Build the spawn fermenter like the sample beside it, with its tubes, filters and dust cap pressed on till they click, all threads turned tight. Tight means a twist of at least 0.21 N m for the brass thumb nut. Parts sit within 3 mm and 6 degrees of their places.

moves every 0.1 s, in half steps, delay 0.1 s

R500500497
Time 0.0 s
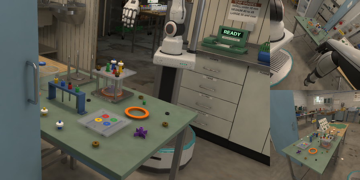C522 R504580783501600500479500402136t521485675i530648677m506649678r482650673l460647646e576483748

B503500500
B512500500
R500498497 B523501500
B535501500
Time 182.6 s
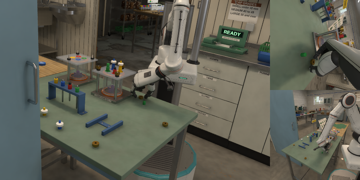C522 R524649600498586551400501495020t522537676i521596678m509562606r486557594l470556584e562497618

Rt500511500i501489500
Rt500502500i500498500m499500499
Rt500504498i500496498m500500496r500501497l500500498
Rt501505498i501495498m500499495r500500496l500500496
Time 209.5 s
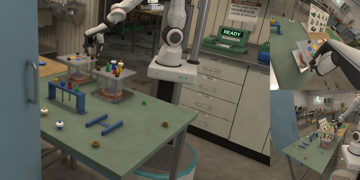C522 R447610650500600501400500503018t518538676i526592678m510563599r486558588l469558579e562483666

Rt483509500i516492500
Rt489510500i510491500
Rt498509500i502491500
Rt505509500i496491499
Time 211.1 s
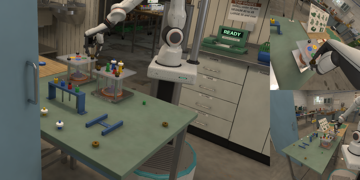C522 R447610650500600501400500503011t520543677i522588678m510563599r486558588l469558579e562483666

Rt500495500i500505500
Rt494497500i506502500
Rt487502500i513498500
Rt482508500i516493500
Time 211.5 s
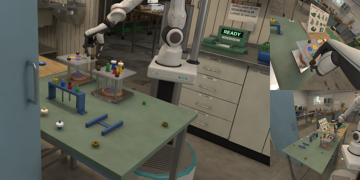C522 R447610650500600501400500503017t515539677i529591679m510563599r486558588l469558579e562483666

Rt485510500i513491500
Rt494509499i505491499
Rt503509499i498491498
Rt508509499i494491498
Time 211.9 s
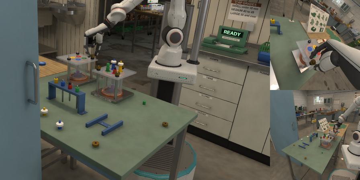C522 R447610650500600501400500503000t502550676i540580678m510563599r486558588l469558579e562483666

Rt508505500
Rt508504500i496495499
Rt509503500i496496498
Rt510503499i495497498
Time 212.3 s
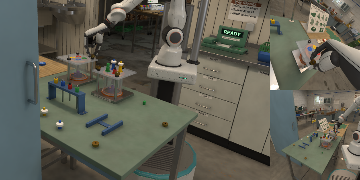C522 R447610650500600501400500503001t506549677i537580679m510563599r486558588l469558579e562483666

Rt511503499i493497498
Rt512504498i492496497
Rt512505498i492495497
Rt511506498i493494498
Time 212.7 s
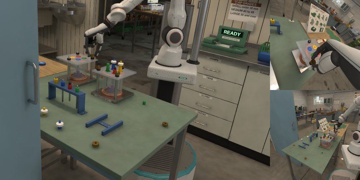C522 R447610650500600501400500503009t514545677i528586678m510563599r486558588l469558579e562483666

Rt510507498i495493498
Rt505499500i497501500
Rt503496500i499504500
Rt501495500i500505500
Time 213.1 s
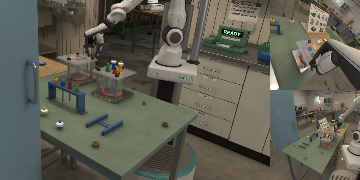C522 R447610650500600501400500503013t521542677i522589679m510563599r486558588l469558579e562483666

Rt497497500i503503500
R500500500t489500500i510500500
Rt483506500i515495500
Rt483509500i515492500
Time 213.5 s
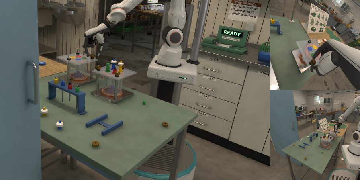C522 R447610650500600501400500503015t510540677i533590679m510563599r486558588l469558579e562483666

Rt491509500i509491500
Rt500509500i501491499
Rt506510499i495490498
Rt508509499i494491498
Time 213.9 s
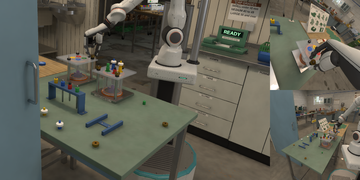C522 R447610650500600501400500503000t503550677i540580678m510563599r486558588l469558579e562483666

Rt508505499i496495498
Rt508503500i496496498
Rt509503499i495497498
Rt511503499i494497498
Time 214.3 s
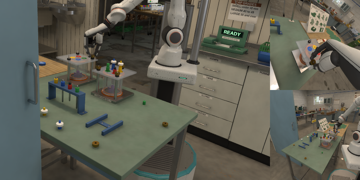C522 R447610650500600501400500503002t506549677i536581678m510563599r486558588l469558579e562483666

Rt512503498i493497497
Rt512504498i492496497
Rt512506498i493495498
Rt510507498i494493498
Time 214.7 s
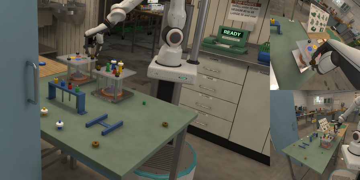C522 R447610650500600501400500503009t514544676i528586678m510563599r486558588l469558579e562483666

Rt508508498i496493498
Rt504498500i498502500
Rt502495500i499505500
Rt500496500i502505500
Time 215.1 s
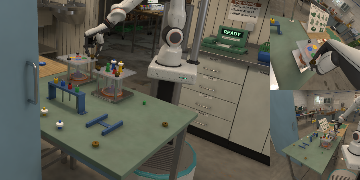C522 R447610650500600501400500503014t521541677i522589678m510563599r486558588l469558579e562483666

Rt492498500i507502500
Rt486504500i514497500
Rt483508500i516492500
Rt488510500i512491500
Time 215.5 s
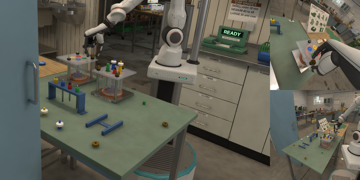C522 R447610650500600501400500503014t510541677i534589678m510563599r486558588l469558579e562483666

Rt496509499i503492499
Rt504509499i497491498
Rt507509499i494491498
Rt508505500i496494499
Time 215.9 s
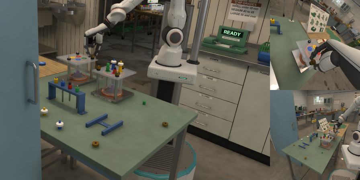C522 R447610650500600501400500503000t504551676i539579677m510563599r486558588l469558579e562483666

Ri496496499
Rt508503499i495497498
Rt510503499i494497498
Rt511503499i493497498
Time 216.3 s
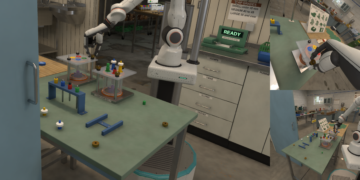C522 R447610650500600501400500503003t507548676i535582678m510563599r486558588l469558579e562483666

Rt512504499i493496498
Rt512505498i493495497
Rt512507498i494494498
Rt510508498i495493498
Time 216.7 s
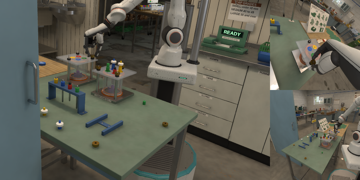C522 R447610650500600501400500503010t516543677i525586678m510563599r486558588l469558579e562483666

Rt505499500i497502500
Rt503496500i499504500
Rt501495500i500505500
R501500499t496497500i504503500
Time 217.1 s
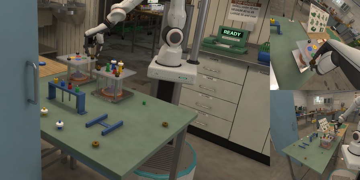C522 R447610650500600501400500503016t521540677i522590679m510563599r486558588l469558579e562483666

Rt488501500i511499500
Rt483507500i516494500
Rt485510500i515491500
Rt493510499i507491499
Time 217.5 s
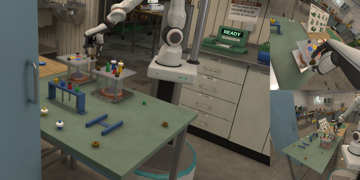C522 R447610650500600501400500503012t506542677i537588679m510563599r486558588l469558579e562483666

Rt501509499i499491498
Rt507509499i495491498
Rt508506500i495493499
Rt507504500i496495499
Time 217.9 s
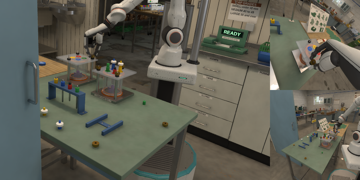C522 R447610650500600501400500503000t504551676i539579678m510563599r486558588l469558579e562483666

Rt508503499i496496498
Rt509503499i494497498
Rt510503499i493497498
Rt512504499i493497498
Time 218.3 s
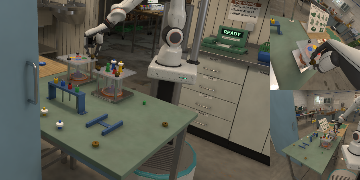C522 R447610650500600501400500503004t508547677i534583679m510563599r486558588l469558579e562483666

Rt513505498i493496497
Rt512506498i493494497
Rt511507498i494493498
Rt506499500i496501500
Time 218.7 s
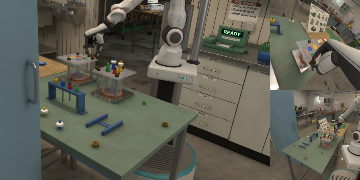C522 R447610650500600501400500503011t518543677i524587678m510563599r486558588l469558579e562483666

Rt503497500i498503500
Rt501495500i499505500
Rt498496500i502503500
Rt491499500i509501500
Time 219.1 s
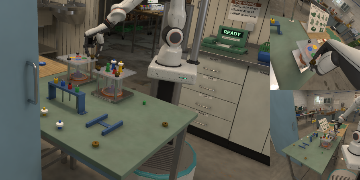C522 R447610650500600501400500503017t521539677i522592679m510563599r486558588l469558579e562483666

Rt484505500i515496500
Rt483509500i516492500
Rt489510499i510491499
Rt498509499i502491499
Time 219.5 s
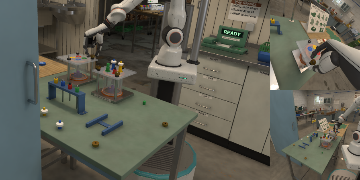C522 R447610650500600501400500503006t502546677i541584678m510563599r486558588l469558579e562483666

Rt505509499i496491498
Rt508509499i494491498
Rt508505500i496495499
Rt508504500i496495499
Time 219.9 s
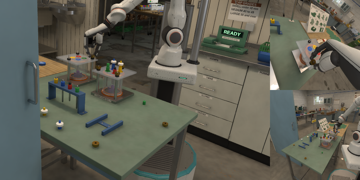C522 R447610650500600501400500503000t504551676i538580678m510563599r486558588l469558579e562483666

Rt509503500i495496498
Rt510503499i494497498
Rt512503498i493497497
Rt513504498i493496497
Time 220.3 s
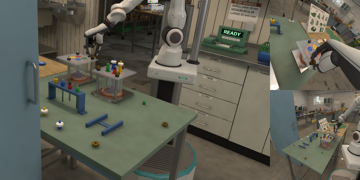C522 R447610650500600501400500503006t509547676i533584679m510563599r486558588l469558579e562483666

Rt513505498i493494497
Rt511507498i493493498
Rt509508498
Rt504498500i497502500
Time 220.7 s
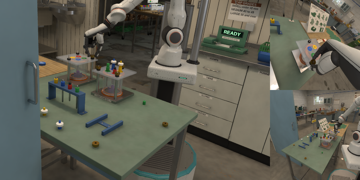C522 R447610650500600501400500503010t519544676i523587678m510563599r486558588l469558579e562483666

Rt502495500i500505500
Rt500495500
Rt494497500i506502500
Rt486502500i512498500
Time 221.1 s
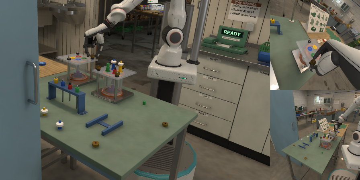C522 R447610650500600501400500503018t520539677i524592678m510563599r486558588l469558579e562483666

Rt482507500i516493500
Rt485510500i513492500
Rt495510500i506491500
Rt503510500i498491499
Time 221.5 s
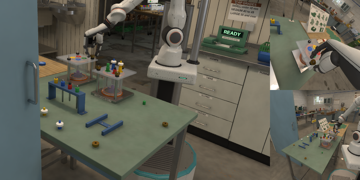C522 R447610650500600501400500503004t501548677i541583679m510563599r486558588l469558579e562483666

Rt508509499i494490498
Rt508505500i495494498
Rt508504499i496495498
Rt509503500i496496498
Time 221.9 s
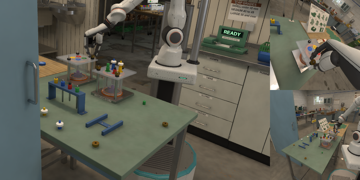C522 R447610650500600501400500503000t505550677i538580678m510563599r486558588l469558579e562483666

Rt510503499i495496498
Rt511503499i493497498
Rt512504498i492496497
Rt512505498i492495497
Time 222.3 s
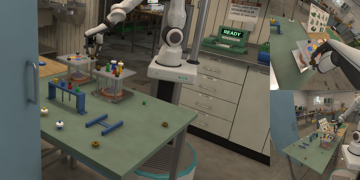C522 R447610650500600501400500503007t512546677i531585679m510563599r486558588l469558579e562483666

Rt511506498i493494498
Rt510507498i495493498
Rt505499500i497501500
Rt503496500i499503500
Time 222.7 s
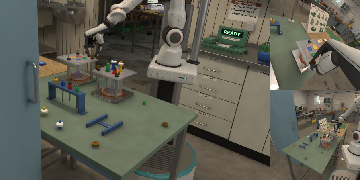C522 R447610650500600501400500503011t520543677i523587679m510563599r486558588l469558579e562483666

Rt501495500i500505500
Rt496497500i503503500
Rt489500500i510500500
Rt483506500i515495500
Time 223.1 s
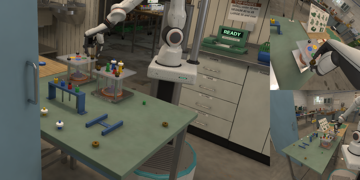C522 R447610650500600501400500503017t517539677i527591679m510563599r486558588l469558579e562483666

Rt484509500i515492500
Rt491509499i508492499
Rt500509499i501491498
Rt506509499i495491498
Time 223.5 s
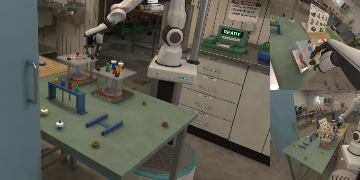C522 R447610650500600501400500503002t502549676i541581678m510563599r486558588l469558579e562483666

Rt508509499i495491498
Rt508505500i496495499
Rt508504500i496496499
Rt510503499i495497498
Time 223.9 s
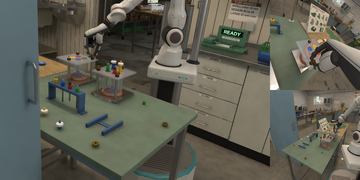C522 R447610650500600501400500503000t505550677i537580678m510563599r486558588l469558579e562483666

Rt511503499i494497498
Rt512503499i493496498
Rt512504499i492496498
R501500499t512506498i493495498
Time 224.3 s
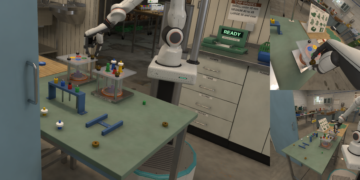C522 R447610650500600501400500503008t513545677i529585679m510563599r486558588l469558579e562483666

Rt510507498i494494498
Rt508508498
Rt504498500i498502500
Rt502495500i499505500
